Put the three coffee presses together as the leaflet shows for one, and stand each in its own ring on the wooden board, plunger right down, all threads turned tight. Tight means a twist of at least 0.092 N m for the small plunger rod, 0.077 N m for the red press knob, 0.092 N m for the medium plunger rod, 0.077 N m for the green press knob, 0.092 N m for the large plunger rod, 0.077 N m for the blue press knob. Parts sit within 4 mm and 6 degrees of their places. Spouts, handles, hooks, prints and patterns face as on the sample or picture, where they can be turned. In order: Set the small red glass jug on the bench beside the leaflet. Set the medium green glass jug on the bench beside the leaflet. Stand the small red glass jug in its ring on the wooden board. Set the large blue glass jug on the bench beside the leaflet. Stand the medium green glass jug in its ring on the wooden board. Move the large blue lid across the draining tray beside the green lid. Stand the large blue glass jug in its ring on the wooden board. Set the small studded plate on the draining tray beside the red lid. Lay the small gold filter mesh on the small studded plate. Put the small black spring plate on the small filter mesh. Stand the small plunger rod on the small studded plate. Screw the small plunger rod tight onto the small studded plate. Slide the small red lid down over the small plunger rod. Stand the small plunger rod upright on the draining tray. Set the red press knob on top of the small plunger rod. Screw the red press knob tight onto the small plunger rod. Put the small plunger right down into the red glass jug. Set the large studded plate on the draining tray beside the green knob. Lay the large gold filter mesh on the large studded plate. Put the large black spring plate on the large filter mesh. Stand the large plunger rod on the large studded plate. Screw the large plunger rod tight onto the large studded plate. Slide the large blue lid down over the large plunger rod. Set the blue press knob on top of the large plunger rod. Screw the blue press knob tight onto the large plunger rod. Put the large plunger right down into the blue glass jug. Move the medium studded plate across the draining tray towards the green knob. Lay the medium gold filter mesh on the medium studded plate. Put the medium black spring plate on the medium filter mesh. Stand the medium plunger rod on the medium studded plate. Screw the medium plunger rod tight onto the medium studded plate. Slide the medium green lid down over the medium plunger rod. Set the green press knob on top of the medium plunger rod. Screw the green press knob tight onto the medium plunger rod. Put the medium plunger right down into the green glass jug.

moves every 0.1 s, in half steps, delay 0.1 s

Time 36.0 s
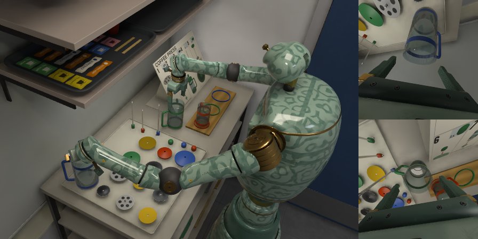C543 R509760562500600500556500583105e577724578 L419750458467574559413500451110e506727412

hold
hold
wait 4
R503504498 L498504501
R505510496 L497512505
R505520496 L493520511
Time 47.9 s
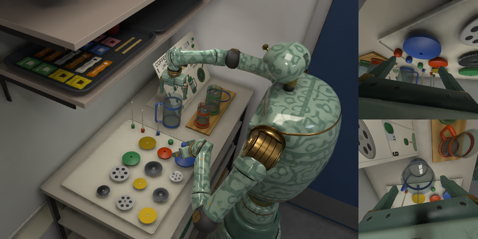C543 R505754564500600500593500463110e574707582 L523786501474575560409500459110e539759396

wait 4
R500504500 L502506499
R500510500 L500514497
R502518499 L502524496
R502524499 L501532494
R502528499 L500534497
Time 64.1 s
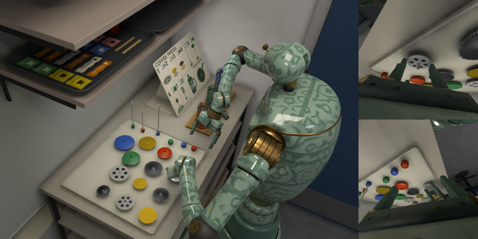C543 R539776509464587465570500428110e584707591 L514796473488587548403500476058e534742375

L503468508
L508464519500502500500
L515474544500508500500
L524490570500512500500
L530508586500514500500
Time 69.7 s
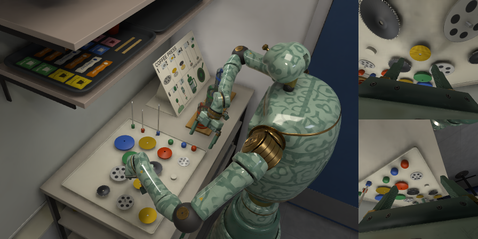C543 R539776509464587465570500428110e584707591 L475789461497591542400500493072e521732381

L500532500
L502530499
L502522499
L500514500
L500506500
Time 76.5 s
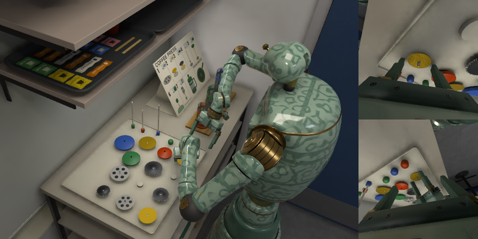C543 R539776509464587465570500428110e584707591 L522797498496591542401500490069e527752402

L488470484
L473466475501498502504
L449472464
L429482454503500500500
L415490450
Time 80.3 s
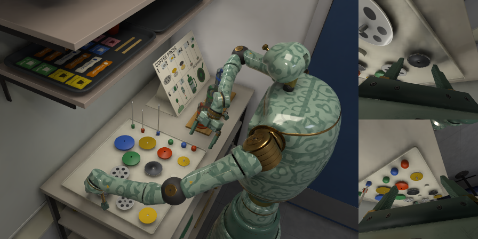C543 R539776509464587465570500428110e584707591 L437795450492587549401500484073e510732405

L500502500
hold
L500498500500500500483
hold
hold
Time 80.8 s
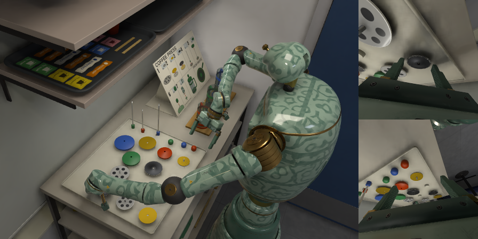C543 R539776509464587465570500428110e584707591 L437796450492587549401500484058e510732406

hold
hold
L502500499500500500497
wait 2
L500490500
L501480502
L507466505
L520460510
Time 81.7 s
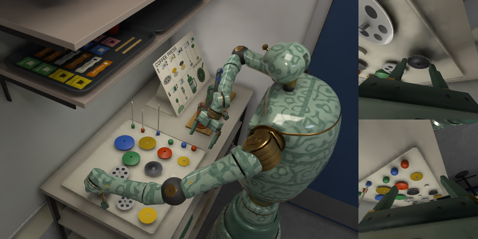C543 R538776509464587465570500428110e584707591 L437794450492587549401500484058e510732405

L543466522
L567478536
L587490549502502499500
L596498554
L600500556502502499500
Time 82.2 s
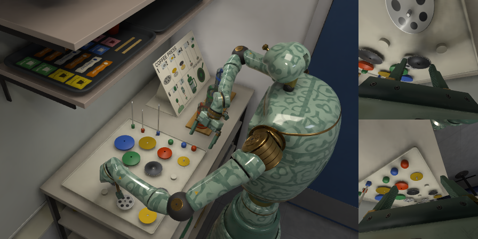C543 R539776509464587465570500428110e584707591 L452787458492587549401500485058e515733392

L600500556500504500500
L600500556
L599502557
L599500557502502499500
L599500557
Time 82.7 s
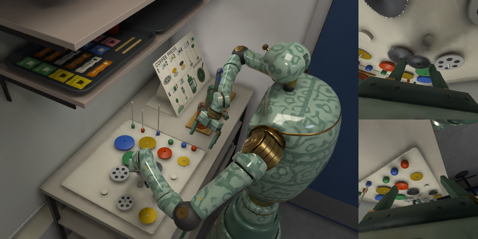C543 R539776509464587465570500428110e584707591 L478788473493587549401500486058e521736385

L600500556502502499500
L599500555
L599500555500504500500
L597500556
L593500554502502499500
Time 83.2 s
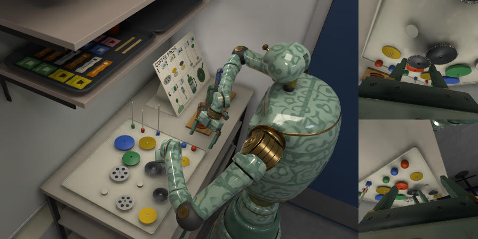C543 R539776509464587465570500428110e584707591 L504788488494587549401500488058e524743389

L588500550502502499500
L568500538
L544500524
L521500511
hold
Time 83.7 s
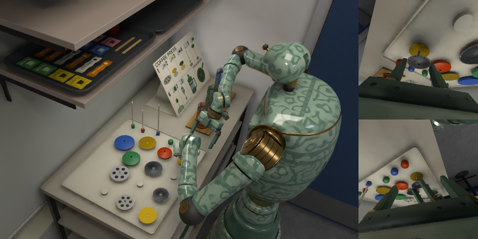C543 R539776509464587465570500428110e584707591 L522788498495587550401500489058e526750398

hold
hold
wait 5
L501504502
L501508502
L502514503
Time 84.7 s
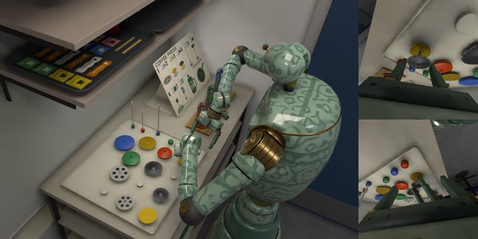C543 R539776509464587465570500428110e584707591 L522789498495587550401500489058e527751399

L501520502
L501522502
L501520502
L500518500
L500516500
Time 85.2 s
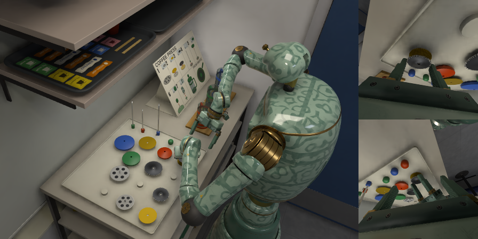C543 R539776509464587465570500428110e584707591 L522794498495587550401500489058e528752399

L500512500
L500508500
L502504499
hold
hold
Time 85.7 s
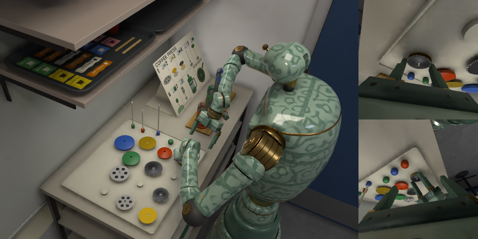C543 R539776509464587465570500428110e584707591 L522797498495587550401500489058e529753399

hold
L500500500500500500510
hold
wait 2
L502494499
L502484496
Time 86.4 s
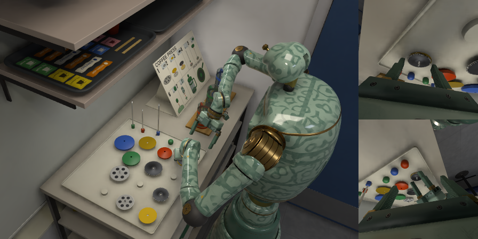C543 R539776509464587465570500428110e584707591 L522797498495587550401500489068e529753399

L493474498501500502500
L481466505503500500500
L463468521506502501500
L439476543508502501500
L423484558511502501463
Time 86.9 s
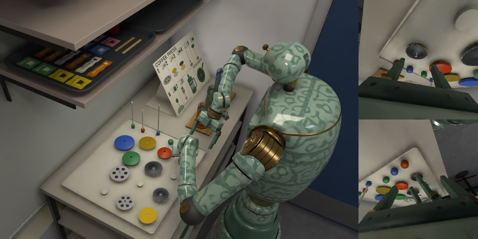C543 R539776509464587465570500428110e584707591 L518790500495586552401500490068e526751399

L414490565513502500500
L411492568514500502500
L411492568514500502500
L412492566514502502500
L408490567512502503500
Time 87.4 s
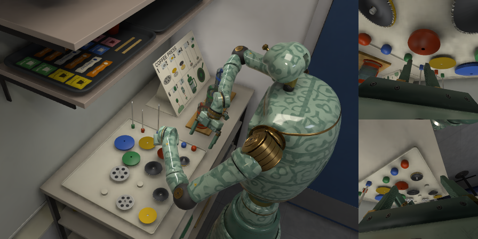C543 R539776509464587465570500428110e584707591 L496788517495579561400501491031e520748414

L412492566512500503500
L415492564512500503500
L430494553511500501500
L450494537508500501500
L472498522
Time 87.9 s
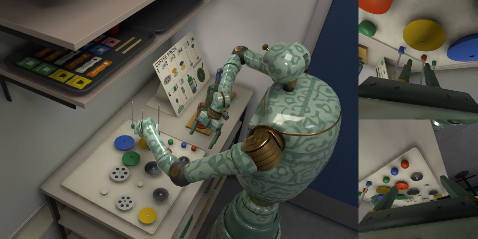C543 R539776509464587465570500428110e584707591 L474786533496572569400501493031e516743435

hold
L498498501501500502500
hold
hold
hold
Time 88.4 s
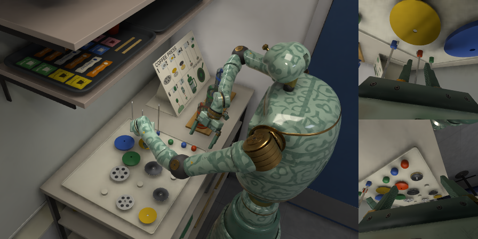C543 R539776509464587465570500428110e584707591 L470785536495571571400500493031e516741439

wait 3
L500500500
L500500503
L499500508
L498502517
L497502528
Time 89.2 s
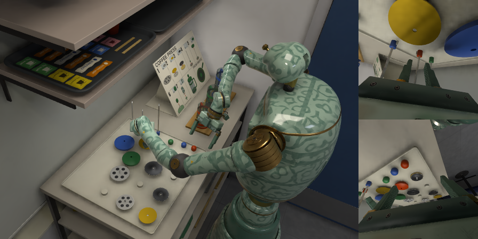C543 R539776509464587465570500428110e584707591 L470786537495571571400500493031e516741440

L496502534
L498504532
L499504528
L500502520
L499498511
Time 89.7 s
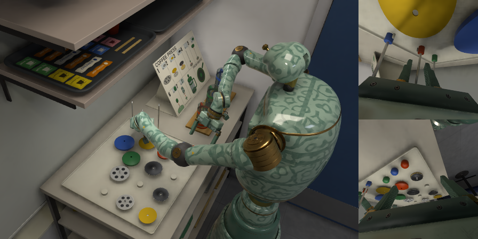C543 R539776509464587465570500428110e584707591 L469787545495571571400500493031e518737451

L500500503
hold
L502500499500500500469
hold
hold
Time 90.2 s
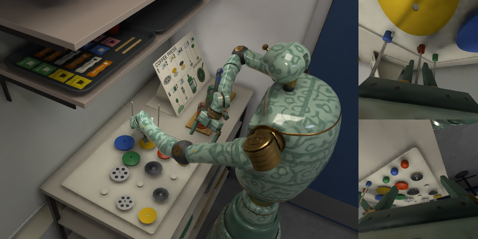C543 R539776509464587465570500428110e584707591 L469787546495571571400500493008e518736453

hold
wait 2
L500492500
L500486500
L500474500
L502466499
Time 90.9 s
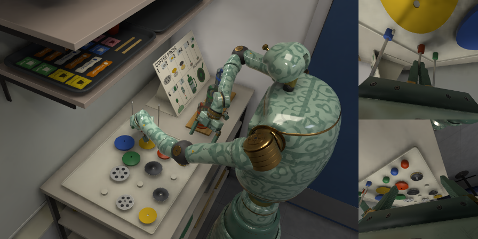C543 R539776509464587465570500428110e584707591 L469785546495571571400500493005e518735452

L503460498
L509462493
L524470476
L545480460500498500500
L565492441
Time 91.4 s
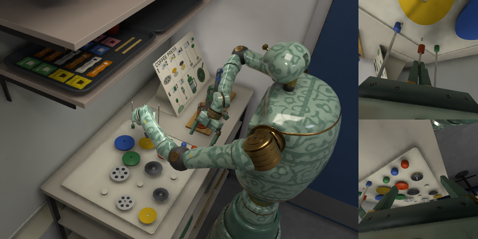C543 R539776509464587465570500428110e584707591 L472777543495571570400500492005e515737445

L582500430
L587504424
L587506424502500499500
L587506424
L587506426500500500500
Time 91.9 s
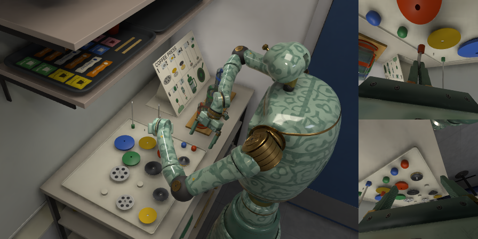C543 R539776509464587465570500428110e584707591 L493777524493570571400500491005e518747419

L586506425
L586506425499498498500
L583504427
L578504434
L559504449
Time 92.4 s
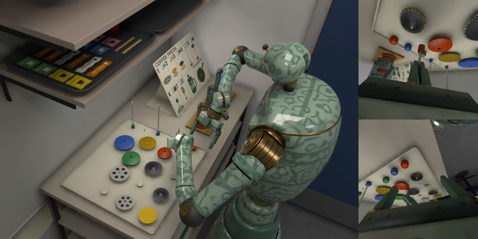C543 R539776509464587465570500428110e584707591 L515778505492571570401500489005e527750397

L540504466500500500500
L519502485
hold
L500500500
hold
hold
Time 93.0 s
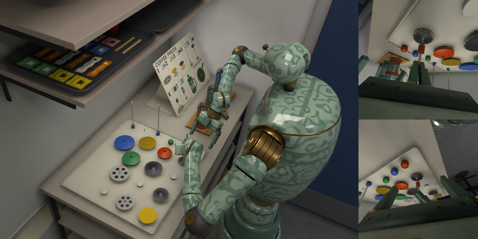C543 R539776509464587465570500428110e584707591 L522779499492571570401500489005e531749388

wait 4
L500500500
L500502500
L501506502
L501510502
L501514502
L500516500
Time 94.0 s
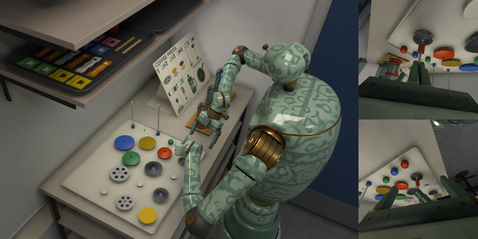C543 R539776509464587465570500428110e584707591 L522780499492571570401500489005e532750388

L500516500
L502514499
L502510499
L500506500
hold
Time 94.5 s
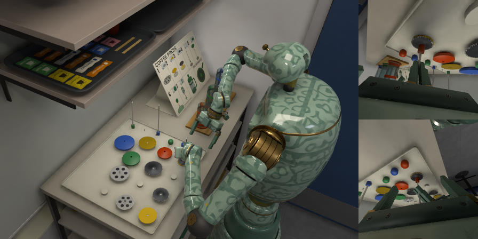C543 R539776509464587465570500428110e584707591 L522784499492571570401500489005e533751388

L500502500
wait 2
R493492495505496496460 L500502500500500500515
R486482488511488494460e461458473 L500504500500500500540
R472468481521476488460 L500506500500500500540
R465456474529468482460 L500510500500500500528
R458448469534464478500 L500522497
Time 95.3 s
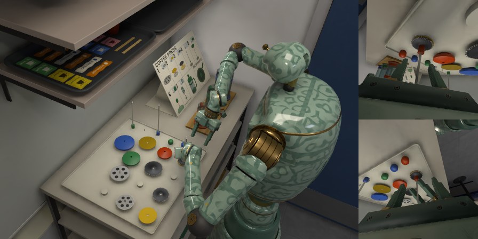C543 R535772507471591470576502435053e577699586 L522785499493571570401500489054e533751388

R456444466535462480500 L501532494e519512498
R458444467535462480500 L501538494e520512497
R464448470532464480500 L502538496
R471460477523472484500 L503532498
R480474485514482489500 L502526499
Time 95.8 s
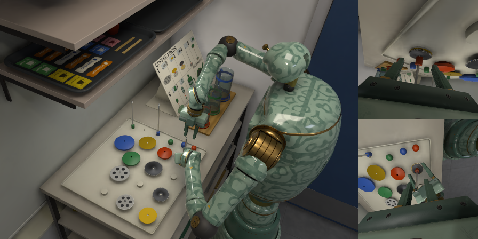C543 R524758499495600494593502464030e561680561 L522793498493571570401500489072e537753388

R492486493506492495500 L500518500
R499496498 L500510500500500500484
hold
hold
hold
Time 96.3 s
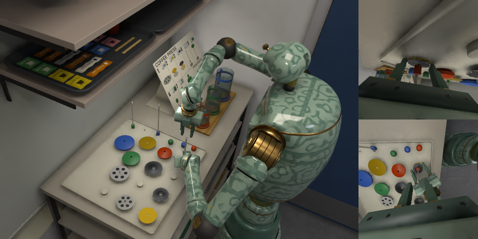C543 R521755497500600500596500473030e558679554 L522798498493571570401500489058e538754388

hold
L502500499500500500497
hold
hold
hold
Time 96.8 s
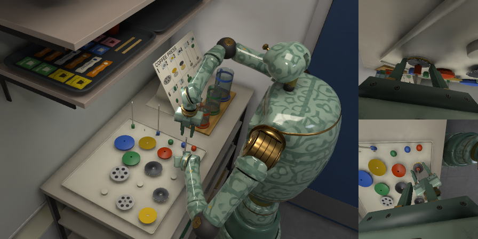C543 R521755497500600500596500472030e558679554 L522798498493571571401500489058e538754388

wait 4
R500502500500492500500
R500506500500480500500
R500514497500464500500
R500518497500452500500
R500522497500444500500
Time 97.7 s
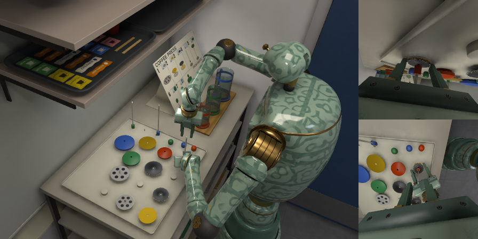C543 R521756497500600500599500486030e558681555 L522798498493571570401500489058e538754388

R500524500500440500500
R500524500500442500500
R500522500500446500500
R500516500500458500500
R500510500500466500484
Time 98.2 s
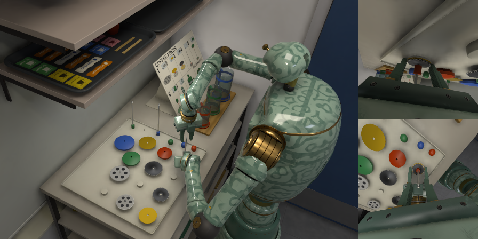C543 R521763496501600500593499537030e557691556 L522798498493571570401500489058e538754388

R500504500498444501500
R502500499500414500500
R500498500500398500500
R500498500500394500500
R500500500500394500500
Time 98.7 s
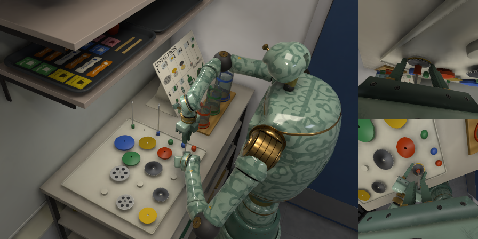C543 R521764496500600500554500584014e557698557 L522798498493571570401500489058e538754388

R502500499500394500500
R500498500500392500500
R500498500500392500500
R500500500500394500500
R500500500500394500500
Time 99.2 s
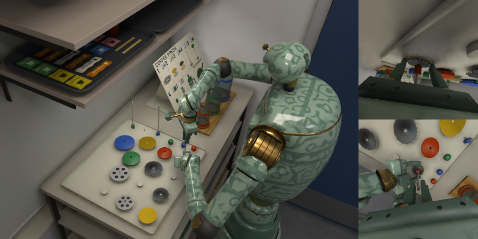C543 R521764496500600500460500592014e558706557 L522798498493571570401500489058e538754388

R500500500500394500500
R502498499500394500500
R502498499500394500500
R500500500500400500486
R500500500500436500500
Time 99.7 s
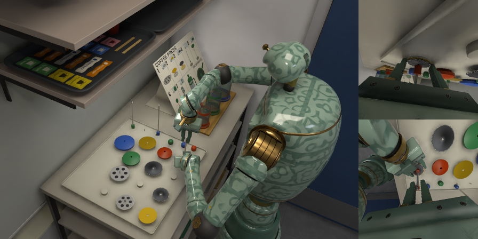C543 R521764496500600500402500519014e560714557 L522798498493571570401500489058e538754388

L501500502
R499500498
hold
R499500498501500502500
R500500500
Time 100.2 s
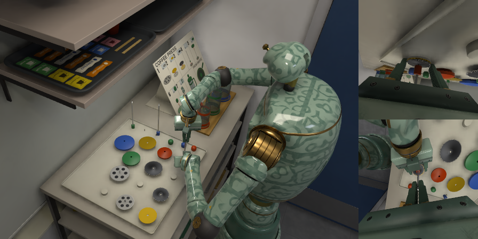C543 R521764496501600500400501491005e560716556 L522797498493571570401500489058e538754388

hold
hold
R500500500498546501500
R500500500500590503500
R500500500501610502500
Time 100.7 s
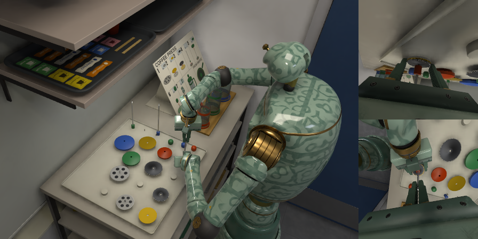C543 R521764496501600500400501503005e560715556 L522798498493571570401500489058e538754388

R500500500501612502500
R500500500501612502500
R500502500501612502500
R500502500500612500500
R501502502500612500500
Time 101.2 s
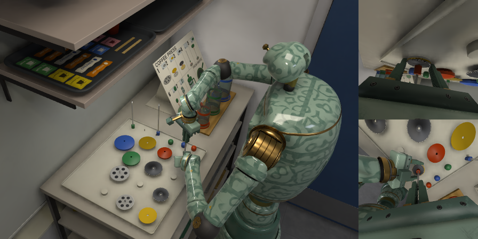C543 R521764496500600500450500586005e558706557 L522798498493571570401500489058e538754388

R503502500501610502500
R502502499501610502500
R502502499500612500500
R502502499500612500500 L500498500500500500500
R502502499500610500500
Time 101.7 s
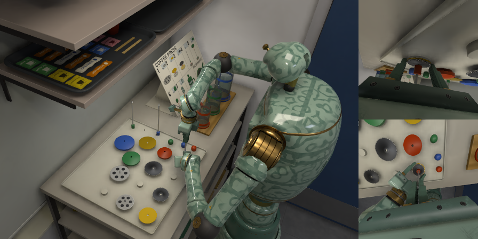C543 R521764496500600500547500588005e557697557 L522798498493571570401500489058e538754388

R502502499500612500500
R502502499498612501500
R502504499500612500500
R502504499500612500500
R500504500501610502500
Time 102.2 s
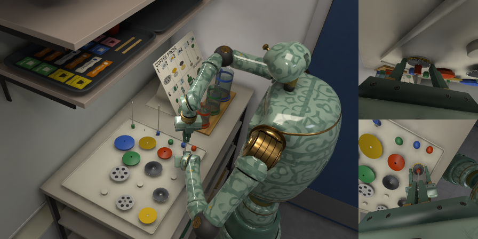C543 R521764496500600500600500506005e557688555 L522797498493571570401500489058e538754388

R501504502501610502500
R501504502500610500500
R503504500500612500500
R502504499503612500500
R502504499503612500500 L500500500
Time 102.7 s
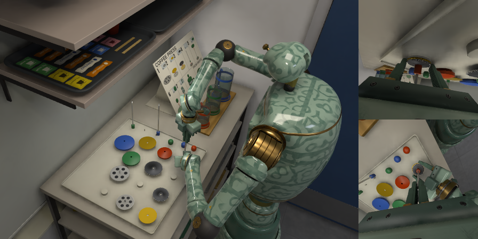C543 R521764496500600499558499418005e557679551 L522797498492571570401500489058e538754388

R503506500502610499500
R501506502500612500500e502476480
R501506502501612502500e501488489
R500504500503610500500e499504498
R500504500503612500500e499504498
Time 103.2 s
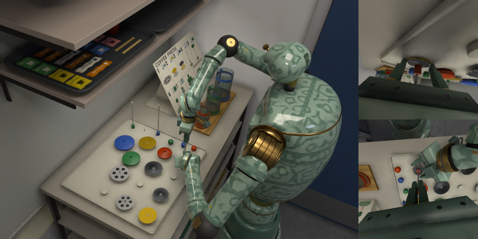C543 R521764496500600499461499408005e558672546 L522797498492571570401500489058e538754388

R501506502501612502500e500498497
R501506502501604502500
R501506502502566499500
R503506500502524499500
hold
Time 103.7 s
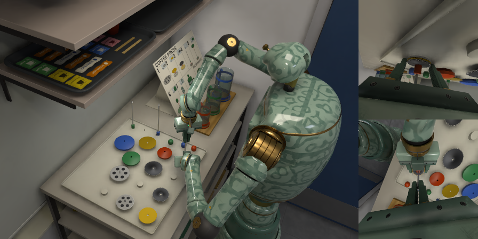C543 R521764496500600499404500473005e558670544 L522797498492571570401500489058e538754388

hold
R501506502502498499510
R501506502502498499509
R502502499500492500500
R502498499500454500500
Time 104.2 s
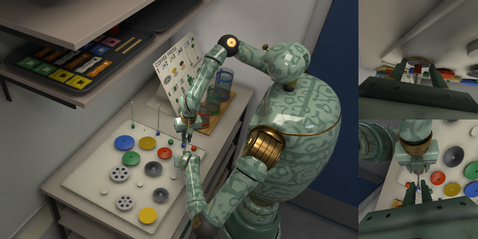C543 R521764496500600500403500474014e558670544 L522797498493571570401500489058e538754388

R502498499499410498500
R500498500499388498500
R500498500500386500500
R500498500500386500500
R500498500500386500500
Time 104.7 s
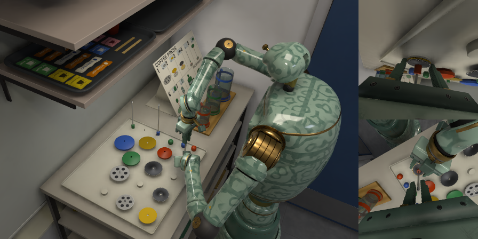C543 R521764496500600500446500416014e557678550 L522797498493571570401500489058e538754388

R500500500499386498500
R500500500499386498500
R500500497500386500500
R499498498500386500500
R500498500500384500500
